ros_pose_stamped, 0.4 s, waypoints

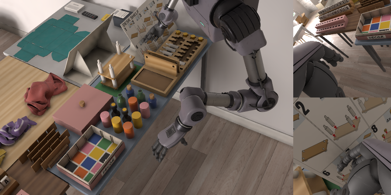R 128 -571 148, 82 31 -49, -6 -79 -61, 21, tips 15 22 124, 23 71 126, 5 43 74, -11 40 66, -27 37 59. L 333 300 322, -6 7 -100, -99 13 7, 96, tips 15 12 123, 26 -105 124, 5 -106 125, -16 -106 122, -40 -102 103. Base. Camera 564 931 1377, -17 -65 -75, -93 35 -9
right_pose: {position: {x: 0.1276, y: -0.5705, z: 0.1481}, orientation: {x: -0.844, y: 0.177, z: -0.426, w: 0.275}}
right_gripper: {position: 0.0208}
right_thumb: {thumb_x: 0.0153, thumb_y: 0.0216, thumb_z: 0.1244}
right_index: {index_x: 0.0227, index_y: 0.0714, index_z: 0.1258}
right_middle: {middle_x: 0.0050, middle_y: 0.0433, middle_z: 0.0737}
right_ring: {ring_x: -0.0113, ring_y: 0.0401, ring_z: 0.0663}
right_little: {little_x: -0.0270, little_y: 0.0373, little_z: 0.0592}
left_pose: {position: {x: 0.3334, y: 0.3002, z: 0.3217}, orientation: {x: -0.659, y: 0.751, z: 0.046, w: 0.000}}
left_gripper: {position: 0.0960}
left_thumb: {thumb_x: 0.0150, thumb_y: 0.0120, thumb_z: 0.1231}
left_index: {index_x: 0.0259, index_y: -0.1054, index_z: 0.1244}
left_middle: {middle_x: 0.0050, middle_y: -0.1062, middle_z: 0.1253}
left_ring: {ring_x: -0.0161, ring_y: -0.1063, ring_z: 0.1217}
left_little: {little_x: -0.0397, little_y: -0.1020, little_z: 0.1032}
base: {forward: 0.0000, left: 0.0000, turn_left: 0.000}

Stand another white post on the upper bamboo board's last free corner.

right_pose: {position: {x: 0.0712, y: -0.5874, z: 0.1265}, orientation: {x: -0.868, y: 0.271, z: -0.226, w: 0.349}}
right_gripper: {position: 0.0207}
right_thumb: {thumb_x: 0.0154, thumb_y: 0.0217, thumb_z: 0.1244}
right_index: {index_x: 0.0230, index_y: 0.0716, index_z: 0.1258}
right_middle: {middle_x: 0.0050, middle_y: 0.0432, middle_z: 0.0734}
right_ring: {ring_x: -0.0114, ring_y: 0.0396, ring_z: 0.0659}
right_little: {little_x: -0.0273, little_y: 0.0375, little_z: 0.0591}
left_pose: {position: {x: 0.3334, y: 0.3006, z: 0.3218}, orientation: {x: -0.659, y: 0.751, z: 0.047, w: 0.001}}
left_thumb: {thumb_x: 0.0150, thumb_y: 0.0119, thumb_z: 0.1231}
base: {forward: -0.0001, left: -0.0001, turn_left: 0.000}
